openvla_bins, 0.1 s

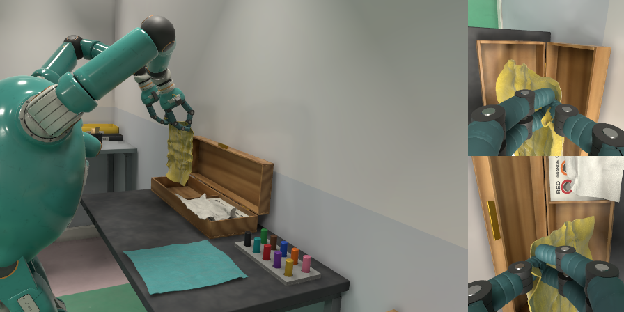R -171 -102 1514, 37 83 41, -79 52 -32, 0, tips 0 -9 144, 12 -1 145, -12 0 146. L -273 -141 1693, 38 83 41, 79 -52 32, 0, tips 0 5 146, 12 0 146, -12 -2 147. Base. Camera 508, 6 -98 -19

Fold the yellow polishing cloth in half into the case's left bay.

134 129 132 128 128 129 0 128 128 128 128 128 128 128 128 128 134 129 132 128 128 129 0 128 128 128 128 128 128 128 128 128 128 128 128
